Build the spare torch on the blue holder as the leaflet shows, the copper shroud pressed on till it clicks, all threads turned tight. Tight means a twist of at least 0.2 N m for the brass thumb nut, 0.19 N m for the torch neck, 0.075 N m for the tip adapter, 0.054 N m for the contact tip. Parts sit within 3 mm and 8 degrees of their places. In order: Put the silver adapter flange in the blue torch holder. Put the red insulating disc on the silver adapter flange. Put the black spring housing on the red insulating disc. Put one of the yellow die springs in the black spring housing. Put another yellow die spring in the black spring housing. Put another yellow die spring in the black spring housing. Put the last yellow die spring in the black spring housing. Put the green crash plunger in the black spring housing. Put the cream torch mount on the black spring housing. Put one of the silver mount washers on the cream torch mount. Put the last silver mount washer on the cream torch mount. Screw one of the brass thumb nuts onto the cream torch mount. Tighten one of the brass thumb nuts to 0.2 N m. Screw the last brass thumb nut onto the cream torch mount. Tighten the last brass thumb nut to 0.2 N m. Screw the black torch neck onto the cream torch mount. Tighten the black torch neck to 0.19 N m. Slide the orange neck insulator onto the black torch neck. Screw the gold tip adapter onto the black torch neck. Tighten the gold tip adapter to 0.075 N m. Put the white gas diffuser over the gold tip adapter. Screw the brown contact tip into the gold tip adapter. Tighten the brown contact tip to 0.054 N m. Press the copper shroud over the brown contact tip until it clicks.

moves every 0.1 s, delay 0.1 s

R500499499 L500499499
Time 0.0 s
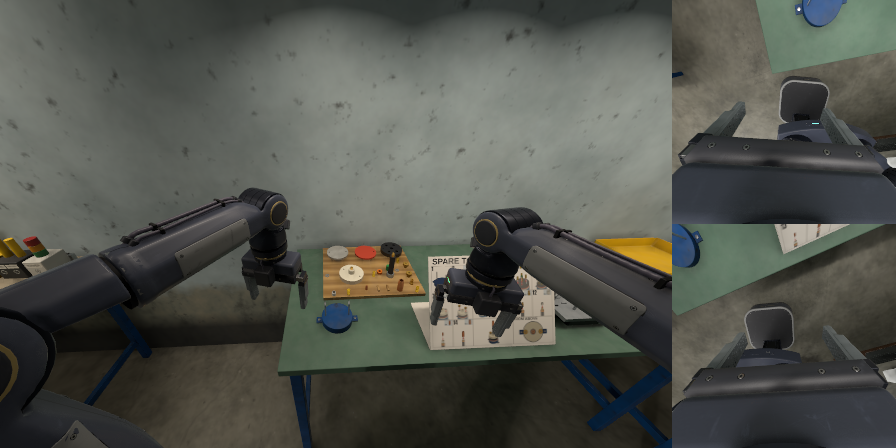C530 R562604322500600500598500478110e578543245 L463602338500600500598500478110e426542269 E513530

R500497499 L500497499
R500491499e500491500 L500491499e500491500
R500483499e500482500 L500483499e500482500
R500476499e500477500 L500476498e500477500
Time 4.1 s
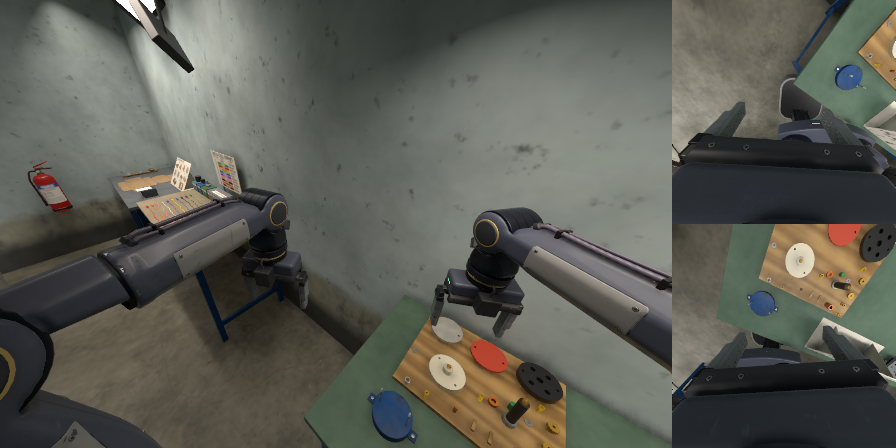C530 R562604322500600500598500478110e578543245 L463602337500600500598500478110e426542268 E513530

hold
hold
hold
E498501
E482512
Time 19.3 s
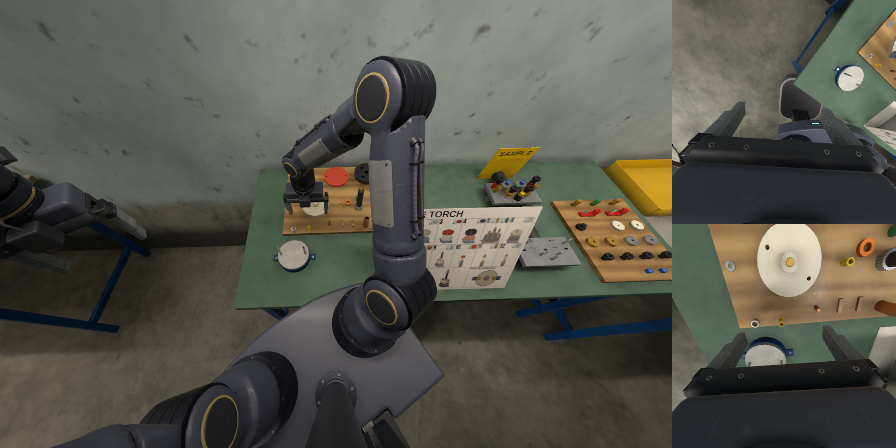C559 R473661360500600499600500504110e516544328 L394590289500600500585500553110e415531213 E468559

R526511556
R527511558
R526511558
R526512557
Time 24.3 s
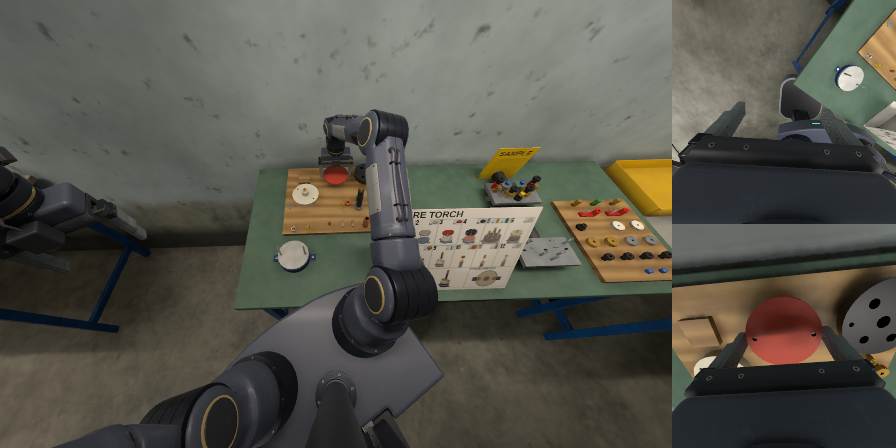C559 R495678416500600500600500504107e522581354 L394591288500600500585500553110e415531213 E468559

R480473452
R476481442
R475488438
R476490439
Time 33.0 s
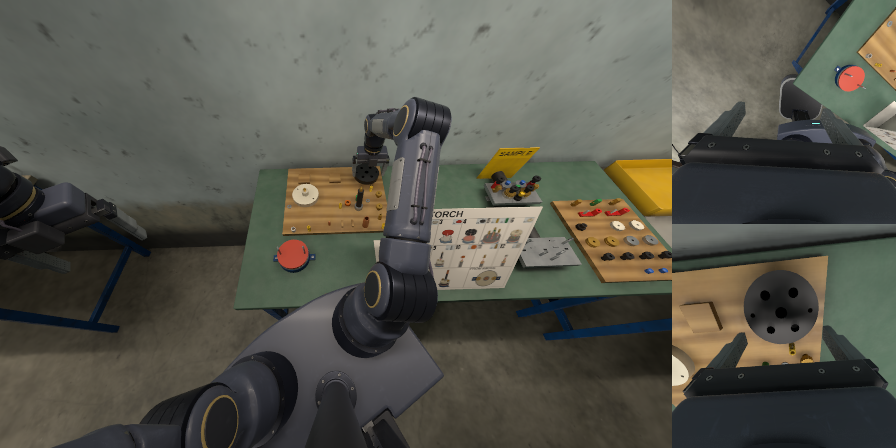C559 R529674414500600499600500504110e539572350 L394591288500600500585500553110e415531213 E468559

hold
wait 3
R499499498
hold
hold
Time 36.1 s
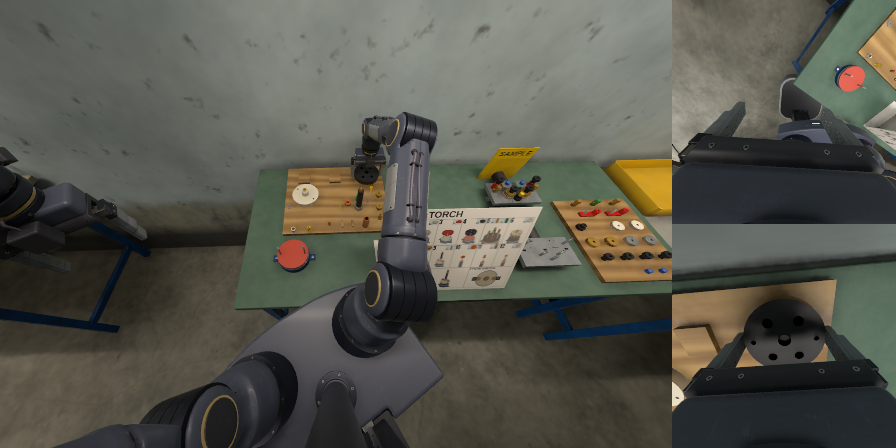C559 R528682421500600500600500505107e538582355 L394591288500600500585500553110e415531213 E468559

hold
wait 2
R500485499
R500469499
R500449500
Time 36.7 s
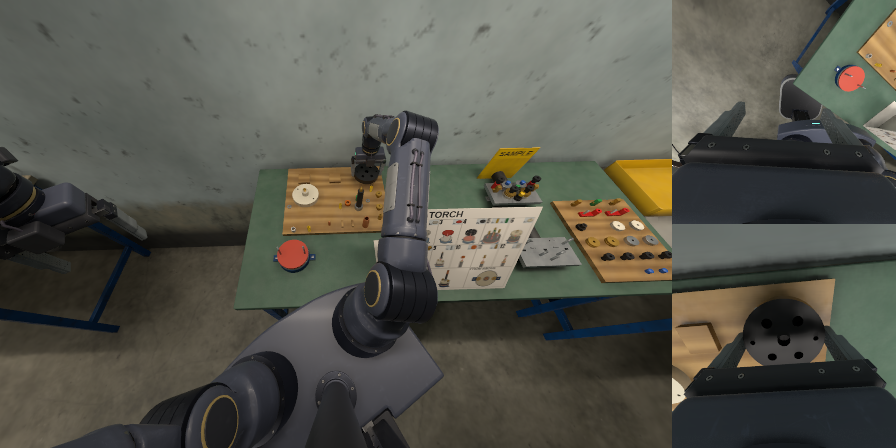C559 R528679420500600499600500505108e538582354 L394591288500600500585500553110e415531212 E468559

R499438498
R494434493
R489440485
R479457471
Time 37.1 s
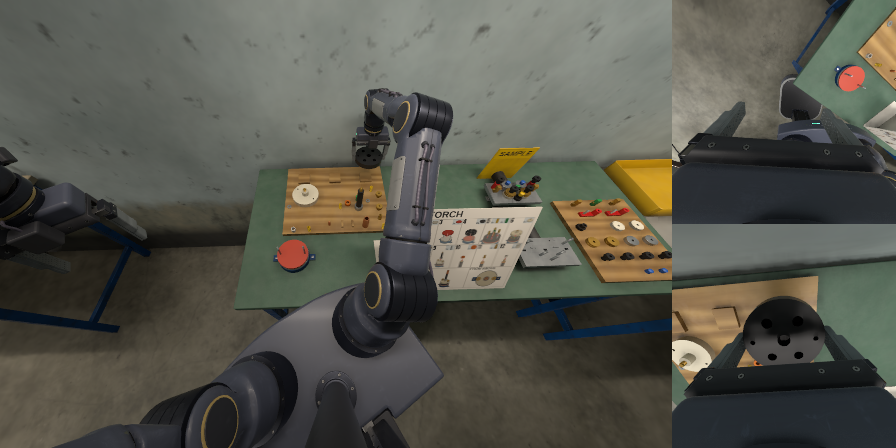C559 R528658420500600500600500505108e538569348 L394591288500600500585500553110e415531213 E468559

R470473459
R463489450
R460498446
R461503446
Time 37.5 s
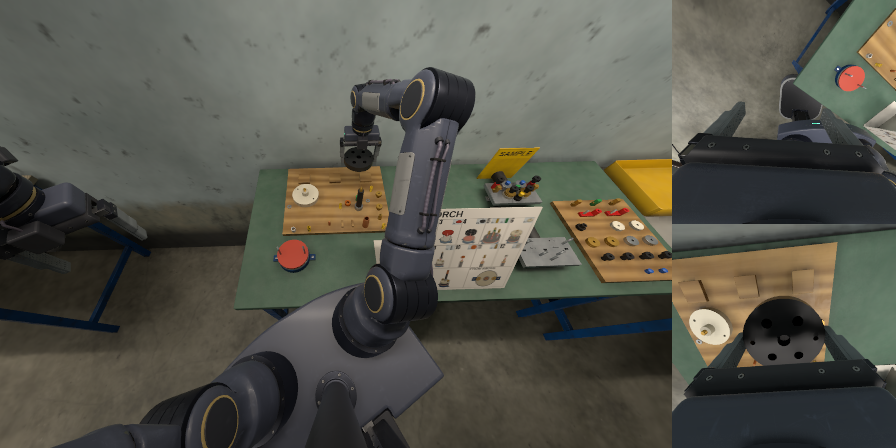C559 R516646405500600500600500505108e536553337 L394591288500600500585500553110e415531213 E468559

R461503446500500500500
R460503445e493485482
R459503444
R460503446
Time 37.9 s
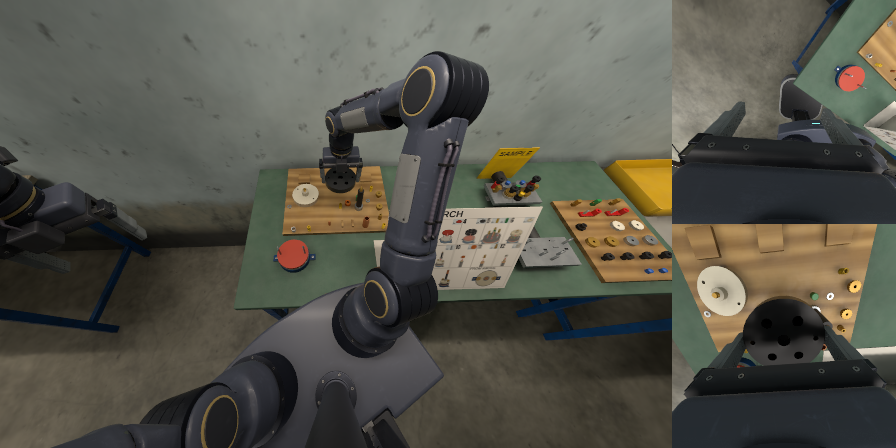C559 R497649379500600500600500505108e533544328 L394590288500600500585500553110e415531213 E468559

R459503445
R460504445
R461503445
R461503445
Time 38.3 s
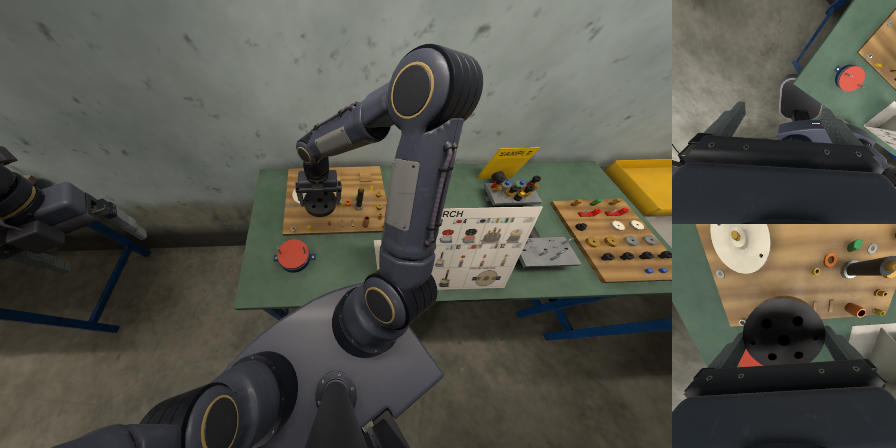C559 R480651356500600500600500505108e527539322 L394590289500600500585500553110e415531213 E468559

R460504446
R463508449
R465512452
R475517465
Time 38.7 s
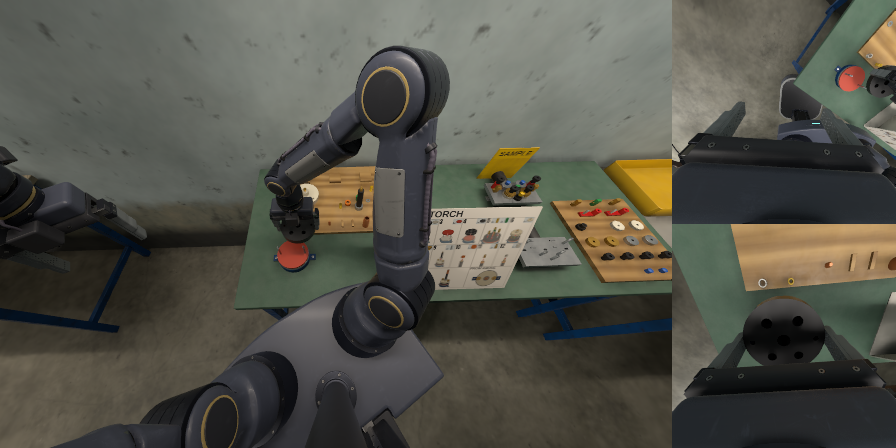C559 R464654334500600500600500505108e516538318 L394590289500600500585500553110e415531213 E468559

R485520478
R494517490
R498511496
R501505499
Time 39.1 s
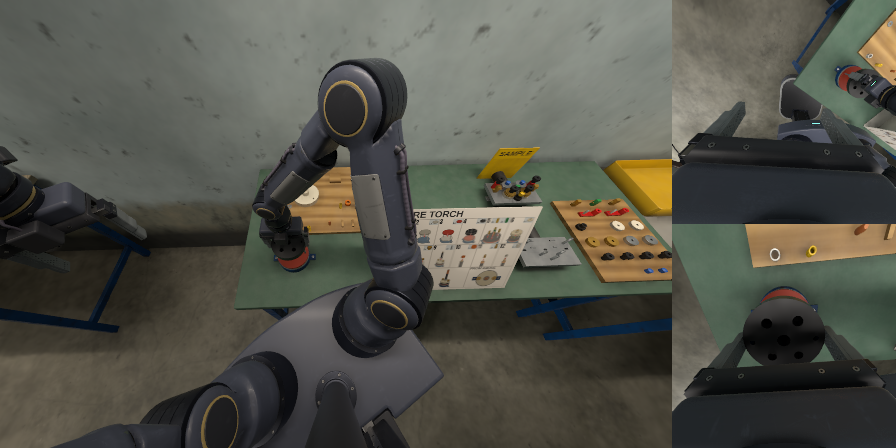C559 R458662326500600500600500505108e505541318 L394591289500600500585500553110e415531213 E468559

hold
R501498500
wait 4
R502499500
hold
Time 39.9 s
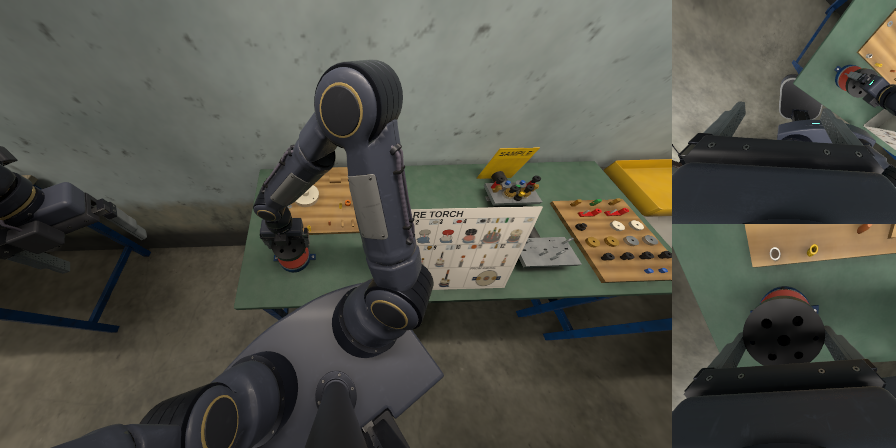C559 R458663326500600500600500505108e503541318 L394591289500600500585500553110e415531213 E468559

hold
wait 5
R501499499
R501501499
R501503499
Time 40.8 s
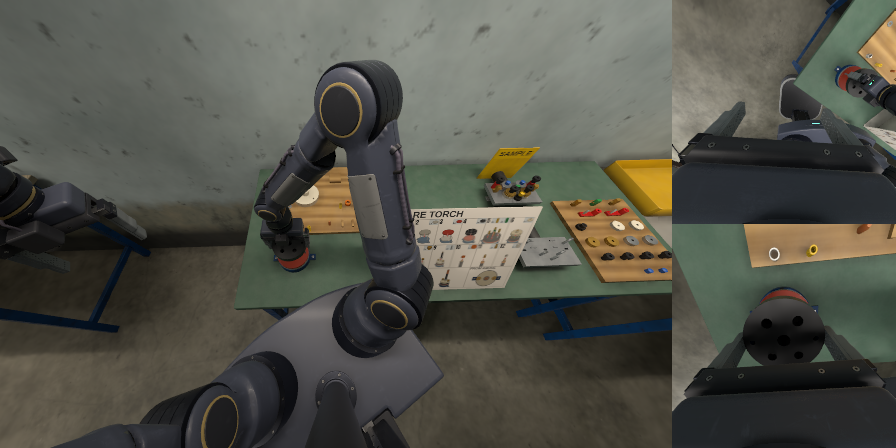C559 R458664326500600500600500505108e503541318 L394591289500600500585500553110e415531213 E468559

R501504500
R501504500
R501503499
R501503499
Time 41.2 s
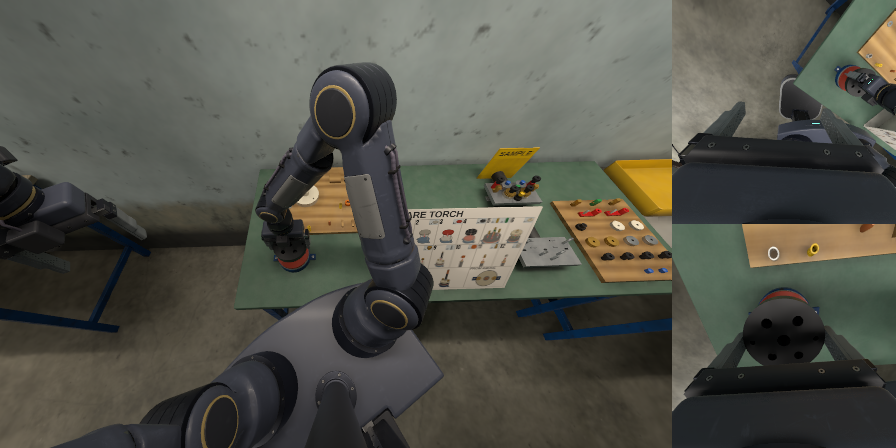C559 R458666326500600500600500505108e502542319 L394591289500600500585500553110e415531213 E468559

R501504499
R501504499
R501502499
hold
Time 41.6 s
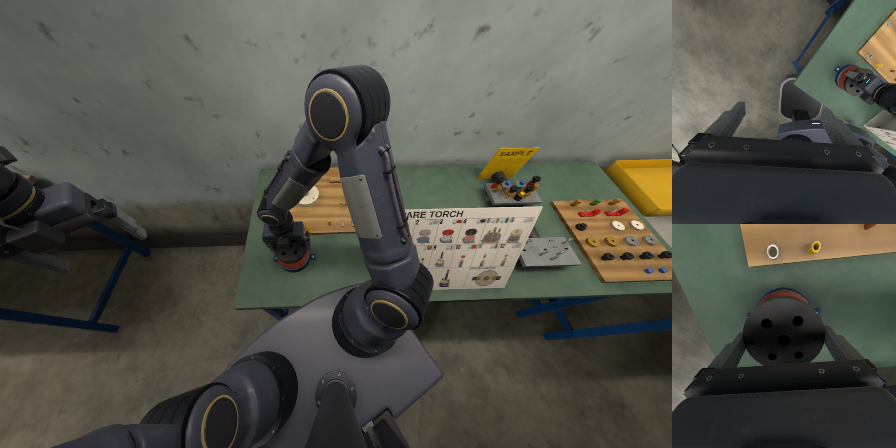C559 R459669326500600500600500505108e500543320 L394591289500600500585500553110e415531213 E468559

hold
hold
R501508499
R501517499
R500518499
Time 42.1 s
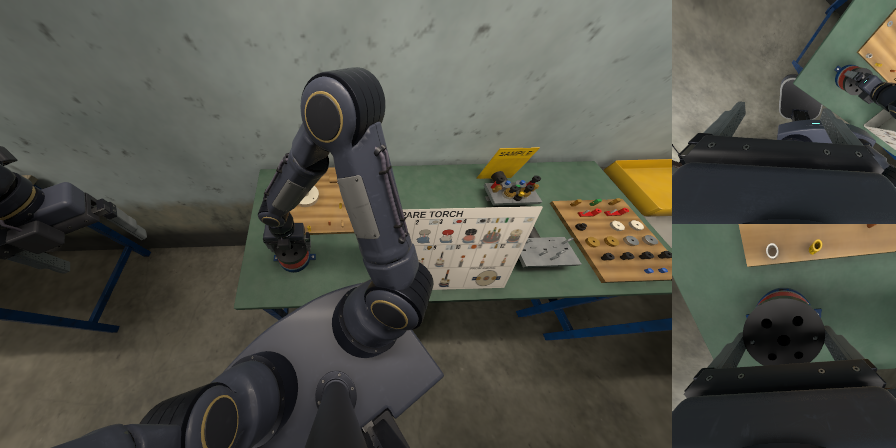C559 R459672326500600500600500504108e498544320 L394590289500600500585500553110e415531213 E468559

R500514499
R501509499
R501505500
R501502499
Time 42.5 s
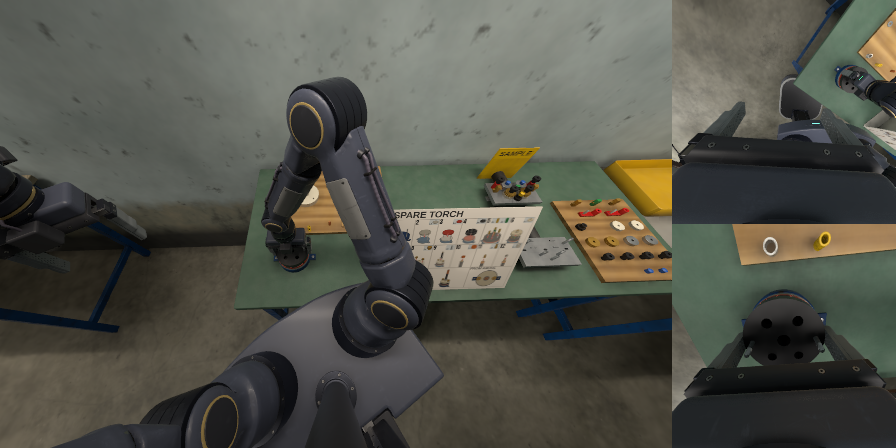C559 R459677326500600500600500504108e493548322 L394591289500600500585500553110e415531213 E468559

hold
hold
R501499499500500500510
hold
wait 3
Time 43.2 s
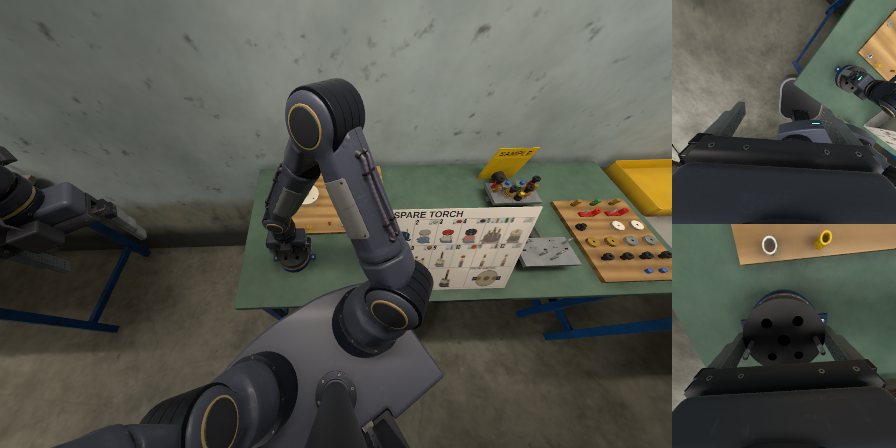C559 R459678326500600500600500504108e492549322 L394591289500600500585500553110e415531213 E468559

hold
hold
R501491500e510496502
R501481500
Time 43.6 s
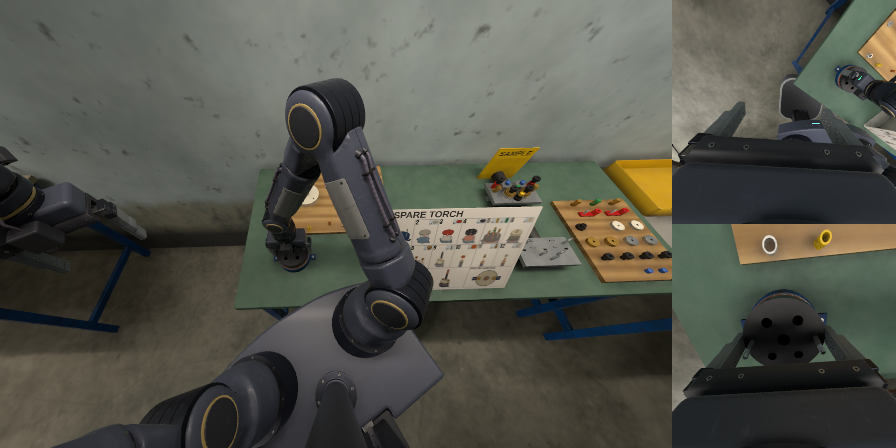C559 R459678326500600500600500504110e492549322 L394591289500600500585500553110e415531213 E468559

R501475500
R502474500
R506471502
R510471505500500500460
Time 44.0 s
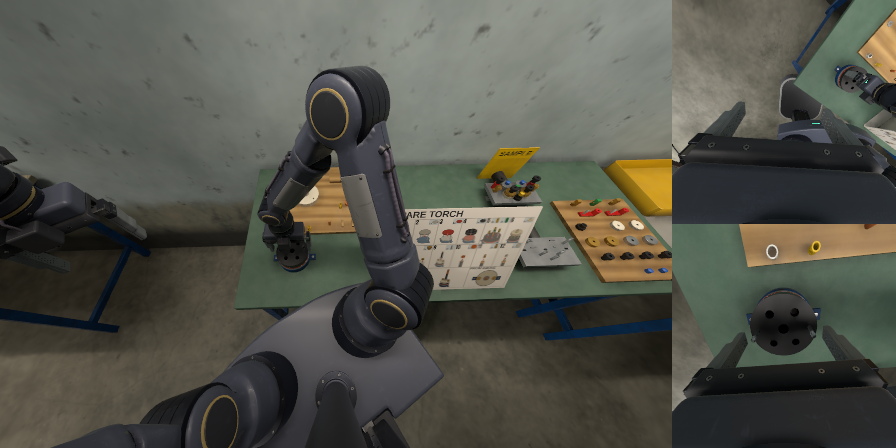C559 R459667326500600500600500505110e500544321 L394590289500600500585500553110e415531213 E468559

R513482507500500500460
R515496510500500500460
R517509519
R518517530
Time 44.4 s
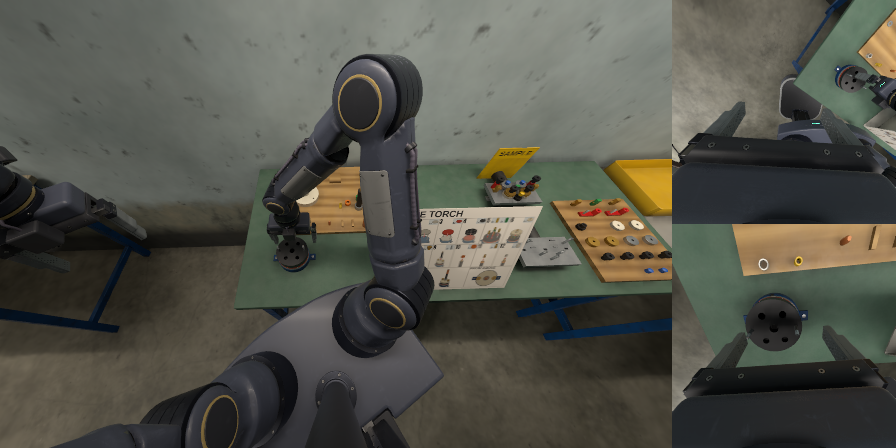C559 R464662330500600500600500505105e509540319 L394590289500600500585500553110e415531213 E468559

R516521539500501500460
R511522543500501500460
R507520538500500500460
R505516527500500500460
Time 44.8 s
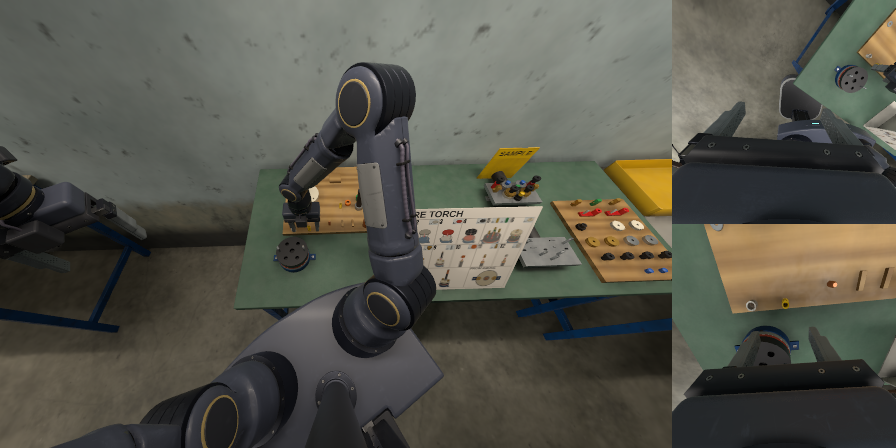C559 R470671347500600499600500504070e510546328 L394590289500600500585500553110e415531213 E468559

R503511516501500500460
R501508507501500500465
R501504502
R501502500
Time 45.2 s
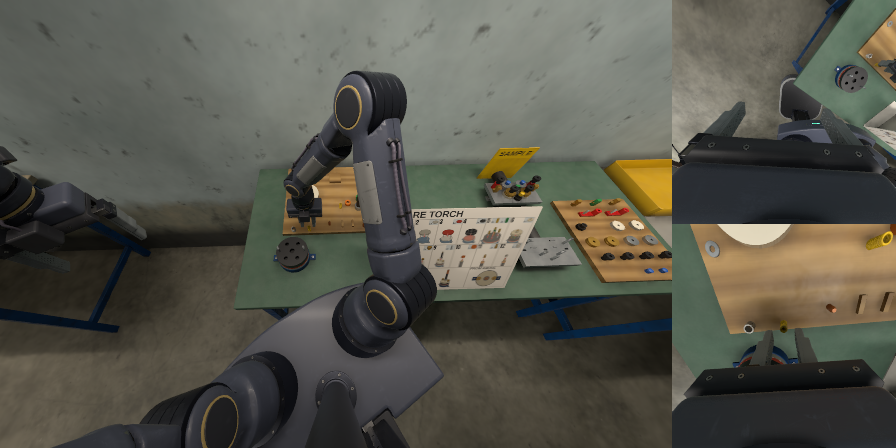C559 R470676353500600500600500504030e509551334 L394590288500600500585500553110e415531213 E468559

hold
hold
hold
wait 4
R500506499
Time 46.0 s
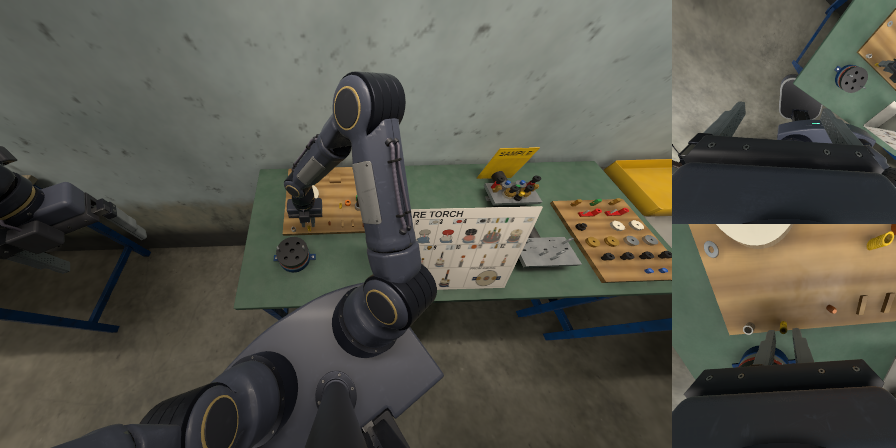C559 R471676353500600500600500504024e509552334 L394590289500600500585500553110e415531213 E468559

R500512499
R500513500
R500509500
R501505499
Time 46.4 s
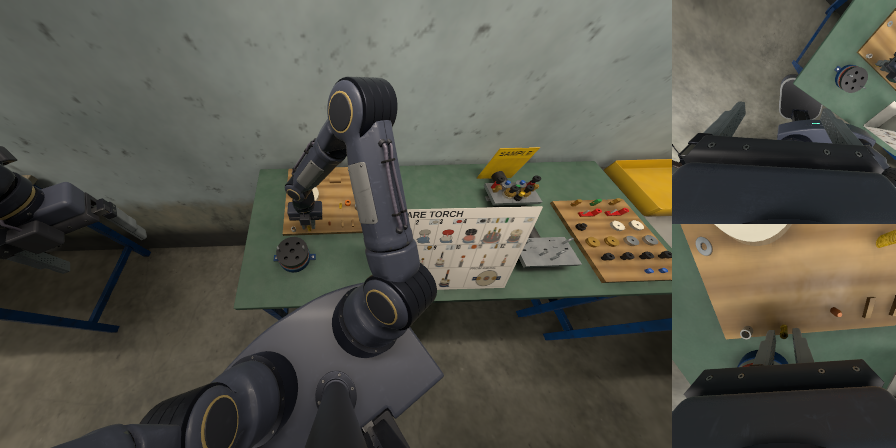C559 R470680353500600500600500504024e506554335 L394590289500600500585500553110e415531213 E468559

R501501499
hold
R500499499500500500476
hold
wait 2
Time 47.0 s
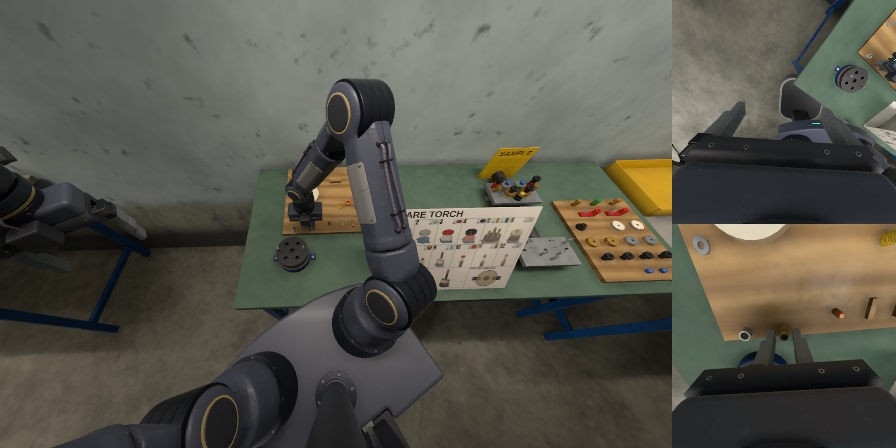C559 R470681353500600500600500504024e506555336 L394590289500600500585500553110e415531213 E468559

hold
hold
hold
hold
R501490499
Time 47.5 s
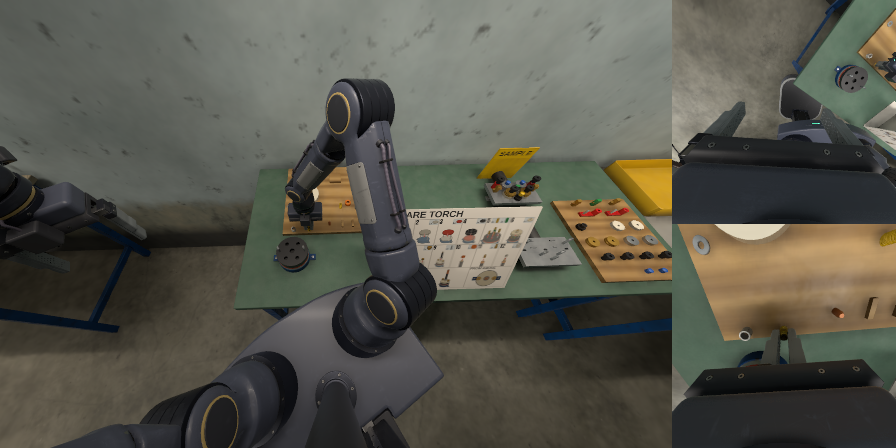C559 R470681353500600500600500504011e506555336 L394590289500600500585500553110e415531213 E468559

R500480498
R497469491
R494465483e514479483
R490471471
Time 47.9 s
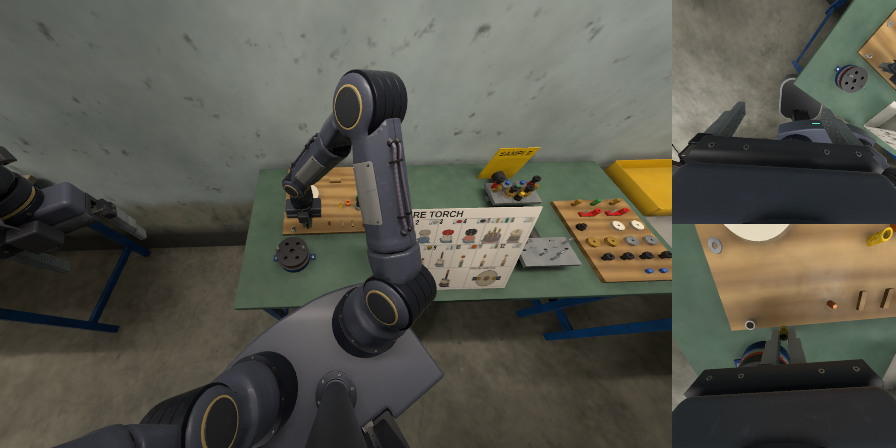C559 R470674352500600500600500504011e509550332 L394590288500600500585500553110e415531213 E468559

R487485463
R487495464
R489500470
R494504481
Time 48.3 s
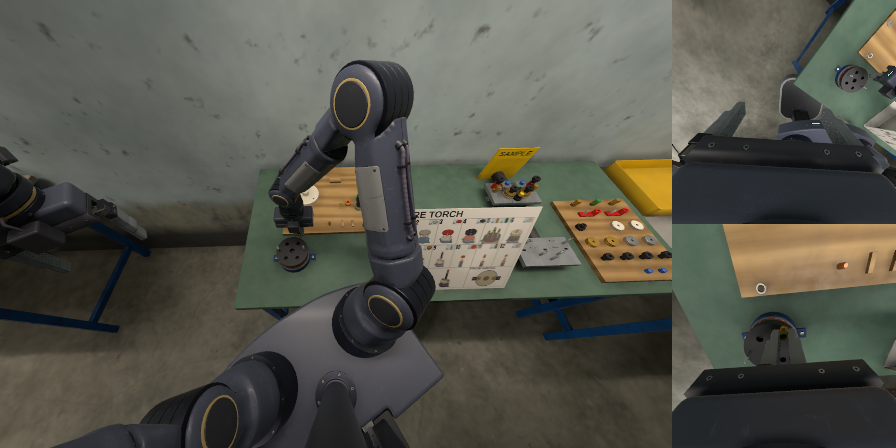C559 R465666338500600500600500504011e508544325 L394591289500600500585500553110e415531213 E468559

R497505489
R499504495
hold
hold
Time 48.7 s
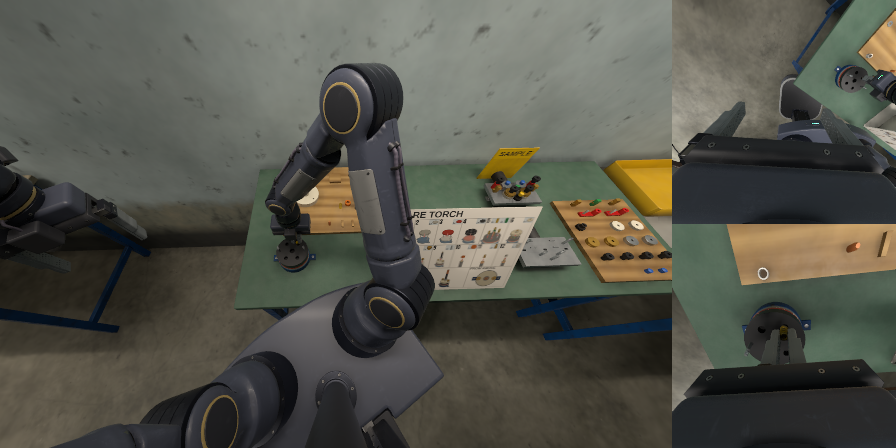C559 R463668333501600500600499504011e505544323 L394591289500600500585500553110e415531213 E468559

R501499500
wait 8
R501501499
R501502499
R501504499
R501505499
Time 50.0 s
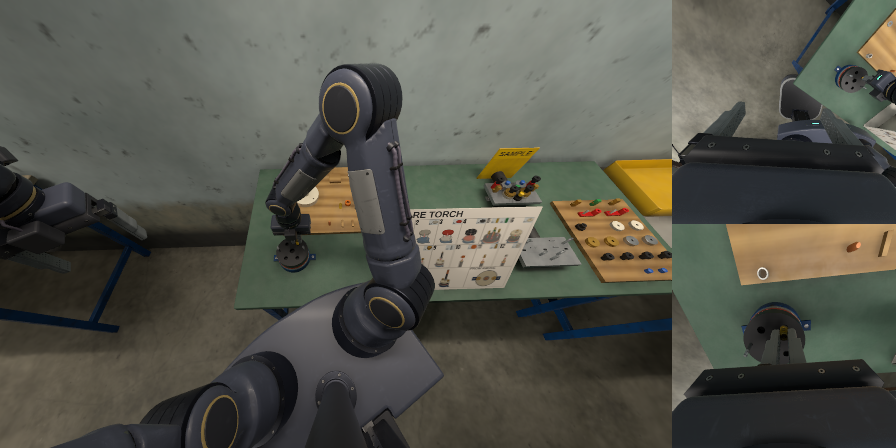C559 R463669333501600500600499504011e504544323 L394591289500600500585500553110e415531213 E468559

R501505500
R501505500
R501505500
R501505499
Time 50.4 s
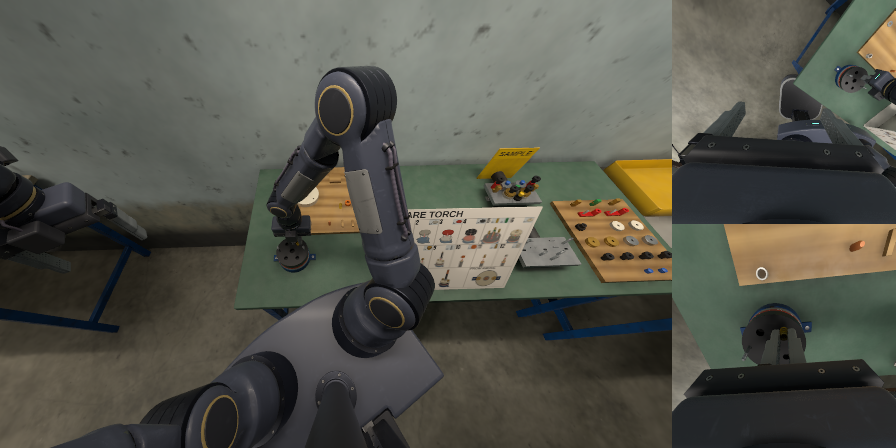C559 R463671333501600500600499504011e503545324 L394591289500600500585500553110e415531213 E468559

R501505499
R501504499
hold
hold
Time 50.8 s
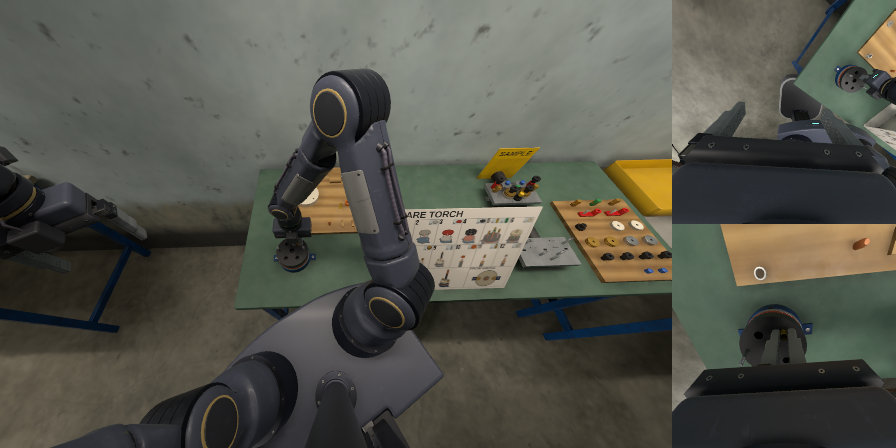C559 R463673333501600500600499504011e501547325 L394591289500600500585500553110e415531213 E468559

R500500499500500501510
R500500499500500501509
hold
R501500500
hold
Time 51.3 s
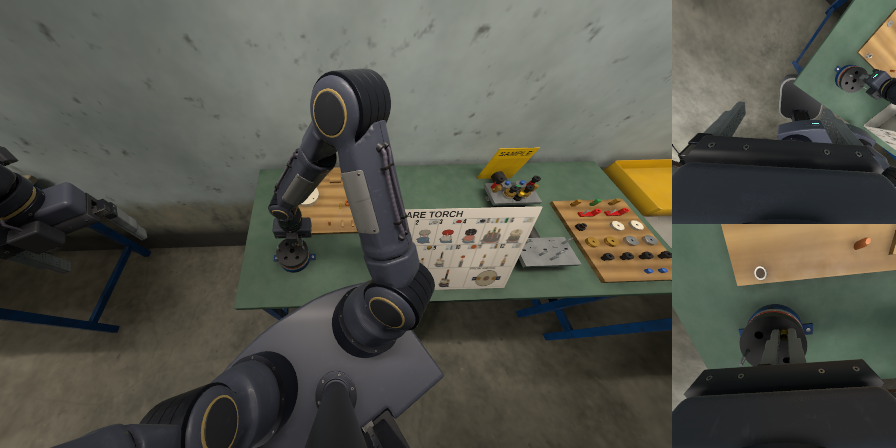C559 R463673333500600500600500504013e501546325 L394591289500600500585500553110e415531213 E468559

hold
hold
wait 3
R501492500
R503485502500501500500
